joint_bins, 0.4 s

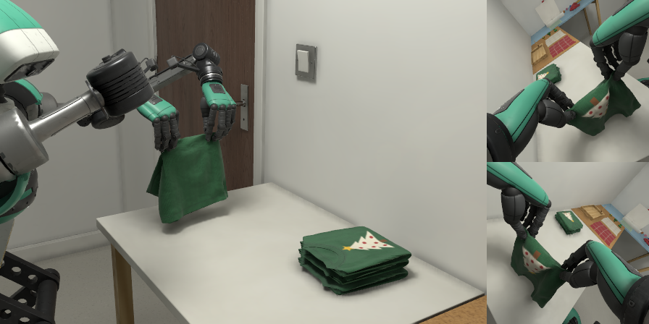R joints 127 -6 -92 89 83 -110 138, 444 116 222, 13 8 -99, 69 -72 4, 2, tips 17 36 125, 22 53 126, 4 54 125, -13 47 122, -28 49 110. L joints 87 40 -47 77 103 -96 -36, 557 169 222, -14 -7 -99, -23 97 -3, 2, tips 14 -34 125, 21 -51 126, 3 -52 125, -13 -48 122, -28 -49 109. Torso joints 184. Base. Camera 285 -1195 593, 24 92 -30, 97 -25 1

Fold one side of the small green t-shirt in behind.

141 162 117 163 129 157 103 0 128 128 128 128 128 128 128 128 128 128 128 128 128 128 128 124 134 127 150 117 149 165 0 128 128 128 128 128 128 128 128 128 128 128 128 128 128 128 127 128 128 128
